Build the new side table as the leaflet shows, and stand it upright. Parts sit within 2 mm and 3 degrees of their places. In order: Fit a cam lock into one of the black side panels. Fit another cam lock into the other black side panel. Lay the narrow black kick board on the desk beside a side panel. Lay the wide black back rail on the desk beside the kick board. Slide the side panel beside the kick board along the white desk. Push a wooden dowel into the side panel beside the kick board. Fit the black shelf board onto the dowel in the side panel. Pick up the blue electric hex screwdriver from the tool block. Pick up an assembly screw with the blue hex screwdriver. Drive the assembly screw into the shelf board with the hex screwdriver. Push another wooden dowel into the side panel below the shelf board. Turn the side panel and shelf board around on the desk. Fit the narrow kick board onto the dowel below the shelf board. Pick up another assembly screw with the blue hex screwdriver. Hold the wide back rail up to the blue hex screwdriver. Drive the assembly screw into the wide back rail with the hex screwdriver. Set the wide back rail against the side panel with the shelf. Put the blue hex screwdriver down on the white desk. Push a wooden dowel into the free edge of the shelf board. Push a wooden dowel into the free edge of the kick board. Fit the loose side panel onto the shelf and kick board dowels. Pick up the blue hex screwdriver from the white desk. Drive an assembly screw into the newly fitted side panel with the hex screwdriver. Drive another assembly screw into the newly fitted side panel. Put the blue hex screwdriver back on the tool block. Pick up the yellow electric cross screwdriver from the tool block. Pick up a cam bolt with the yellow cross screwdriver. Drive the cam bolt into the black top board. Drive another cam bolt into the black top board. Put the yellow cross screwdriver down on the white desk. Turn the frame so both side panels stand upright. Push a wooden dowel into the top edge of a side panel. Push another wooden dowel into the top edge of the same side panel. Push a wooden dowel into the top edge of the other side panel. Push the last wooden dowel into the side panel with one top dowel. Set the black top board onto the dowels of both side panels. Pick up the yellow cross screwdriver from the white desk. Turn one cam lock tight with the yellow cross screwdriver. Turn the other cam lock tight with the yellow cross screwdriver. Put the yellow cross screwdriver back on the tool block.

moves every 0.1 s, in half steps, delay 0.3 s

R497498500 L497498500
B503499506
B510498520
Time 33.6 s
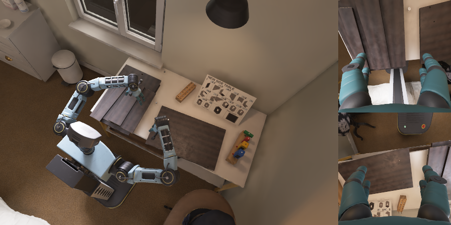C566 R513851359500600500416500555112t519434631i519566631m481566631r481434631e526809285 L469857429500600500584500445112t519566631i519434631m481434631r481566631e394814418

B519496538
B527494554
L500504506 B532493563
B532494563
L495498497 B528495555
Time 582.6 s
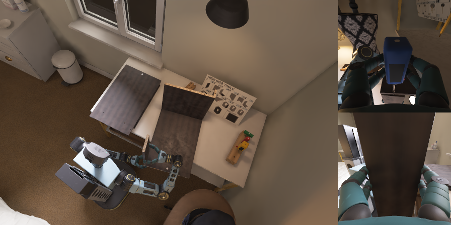C566 R494882334403501523523501597103t518441631i519560631m481560632r481441632e524937274 L491972334592473473529503596034t518527631i519477629m481476629r481527632e365986366

hold
R497500500502502499500
R497502500503502500500
R497502500504502502500
R497502500504502502500
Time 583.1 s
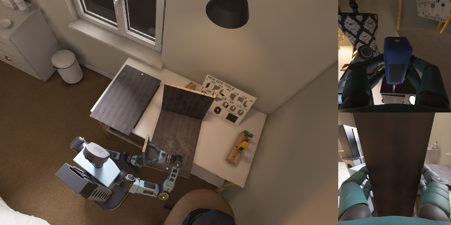C566 R494883334403501523523501597103t518441631i519560631m481560632r481441632e524937274 L491972334592473473529503596034t518527631i519477629m481476629r481527632e366986367

R496502501
R497504503500502500500
R497504503496502501500
R497504500493502501500
R497504500491502502500
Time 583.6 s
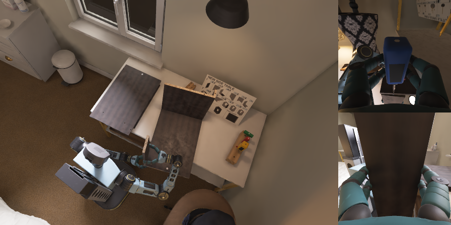C566 R493883333403499523523499597103t519441631i519560631m481560632r481441632e524939274 L491972334592473473529503596034t518527631i519477629m481476629r481527632e366986367

R497504497492502499500
R497504497496502498500i501421480m501423482r501569486
R497504500500502497500
R497502500506502498500
R498502501510504497500
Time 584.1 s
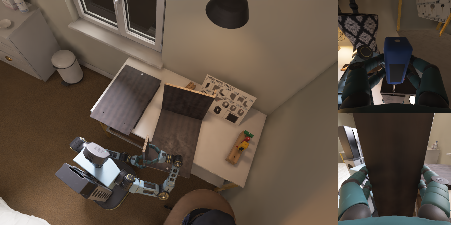C566 R494884334403500522522502597103t518441631i519560631m481561632r481441632e524938274 L491972334592473473529503596034t518527631i519477629m481476629r481527632e365986367

R498502501510504497500
R497498500498500501500 L497498500500500500500
hold
R497496503497500500500 L498498501
hold
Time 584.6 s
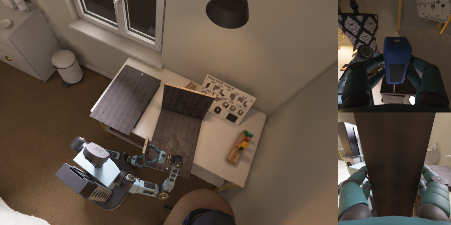C566 R494884333403500522522498597103t519441631i519560632m481560632r481440632e524939274 L491972334592473473529503596034t519527631i519477629m481477629r481527632e366986367

hold
hold
R497498500
hold
R497500500
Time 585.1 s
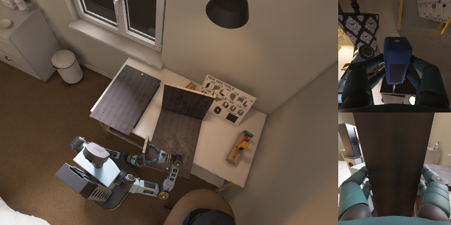C566 R494884333402500521521499598103t518441631i519560632m481560632r481441632e524939275 L491972334592473472530503595034t518527631i519477629m481476629r481527632e366985368

hold
R497500500
hold
R497500500
hold
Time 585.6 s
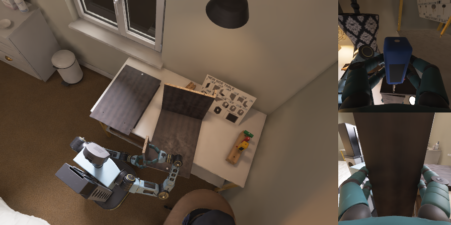C566 R494884333402500521521499598103t518441631i519560632m481560632r481441632e524939275 L491972334592473472530503595034t518527631i519477629m481476629r481527632e366985368

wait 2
R497500500
R497498500
R496496501
hold
R498494501
R502494499
R502496499
R499498498
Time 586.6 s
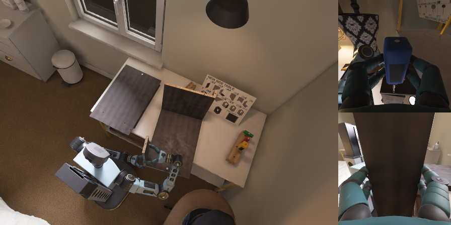C566 R493884333402500521521499598103t518441631i519560632m481560632r481441632e524939275 L491972334592473472530503595034t518527631i519477629m481476629r481527632e366985368

R496500498
hold
R497500500
hold
hold
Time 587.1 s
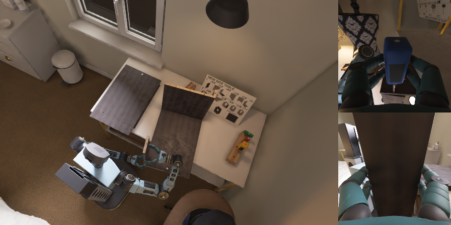C566 R494884333402500521521499598103t518441631i519560632m481560632r481441632e524939275 L491972334592473472530503595034t518527631i519477629m481476629r481527632e366985368

R497500500
hold
R497498500
R496494498
R496496498
R496498498
R497502500
R497502500
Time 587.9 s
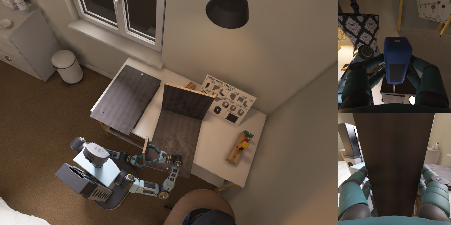C566 R494884333402500521521499598103t518441631i519560632m481560632r481441632e524939275 L491972334592473472530503595034t518527631i519477629m481476629r481527632e366985368

R497502500
R494500500
R496496501
hold
R498498501
hold
